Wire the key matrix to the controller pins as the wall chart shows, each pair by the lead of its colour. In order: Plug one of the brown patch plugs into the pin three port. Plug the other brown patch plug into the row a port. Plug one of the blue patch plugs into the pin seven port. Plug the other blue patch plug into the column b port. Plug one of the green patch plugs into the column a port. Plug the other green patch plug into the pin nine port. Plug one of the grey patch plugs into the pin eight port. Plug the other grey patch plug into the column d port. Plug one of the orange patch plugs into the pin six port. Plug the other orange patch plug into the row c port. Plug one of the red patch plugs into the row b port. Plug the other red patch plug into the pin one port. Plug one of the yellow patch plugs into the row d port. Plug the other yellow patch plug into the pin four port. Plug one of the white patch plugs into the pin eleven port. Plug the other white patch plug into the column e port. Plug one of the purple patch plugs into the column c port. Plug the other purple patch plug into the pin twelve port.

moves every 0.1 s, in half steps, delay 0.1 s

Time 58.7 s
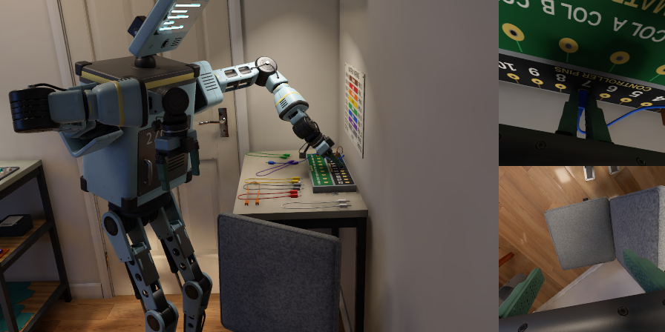C518 R451600528500600500552500586110e381541496 L584649684566575498504500600011e513555728

L501536504
L500528502500500508500
L500518502501500506500
L500508502501502504500
L502498501500502502500
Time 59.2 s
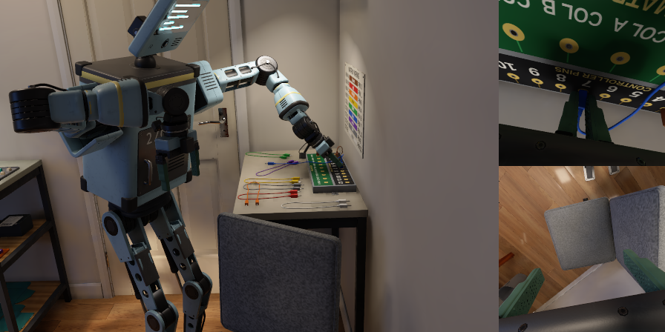C518 R451600528500600500552500586110e381541496 L584649684566575498503500600011e513554727

L502498500500500500500
L502496500
hold
hold
L500500500500500500500
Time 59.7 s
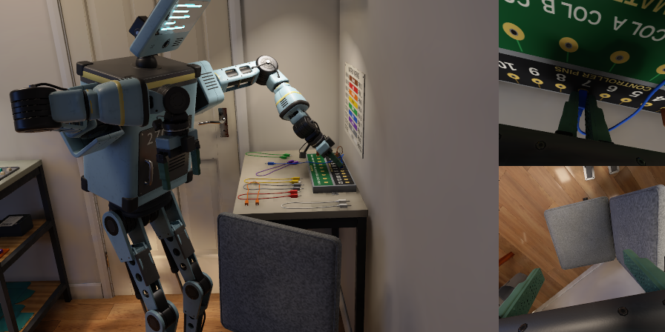C518 R452599528500600500552500585110e381541496 L584649684565576497504500600011e513554727

hold
hold
hold
L500500500
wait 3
L500500500500500500511
hold
hold
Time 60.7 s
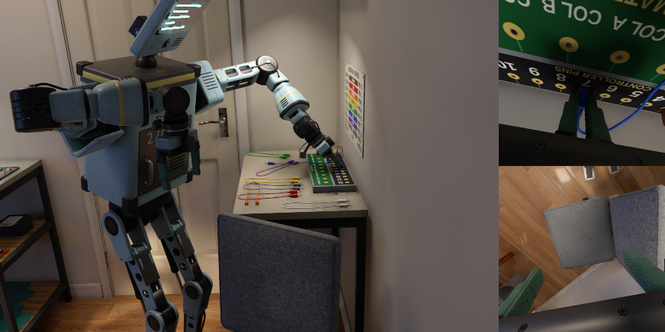C518 R451600528500600500552500585110e381541496 L584649684565576497504500600011e513553727

hold
hold
L492490502
L483470504
L468448510503500505500e468490545
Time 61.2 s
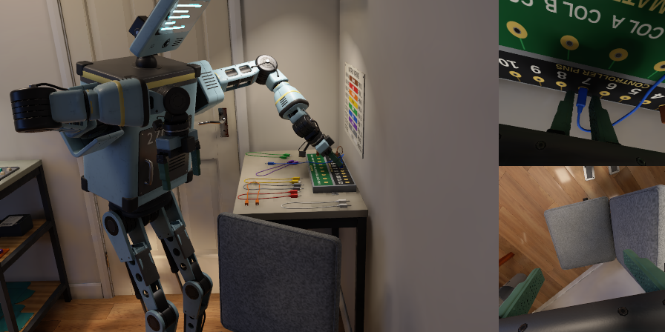C518 R452600528500600500552500586110e381541496 L583647684565576497504500600022e512553728

L453434516506500517500e455488559
L441436529510500531500e454488555
L436442541513502542500e458484546
Re502496501 L432456550513504552500e465492534
L428468557515504560500e475498523
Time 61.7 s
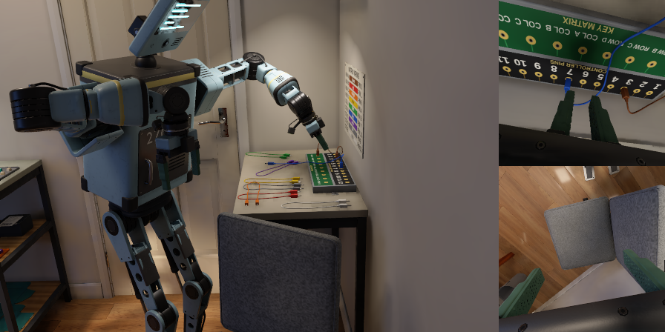C518 R451599528500600500552500586110e381541496 L569631691544590503506494600022e500550742

L422484565515506566500
L425490569513506569500
L423504571513504569500
L425516571511504567500
L426530568509506568500
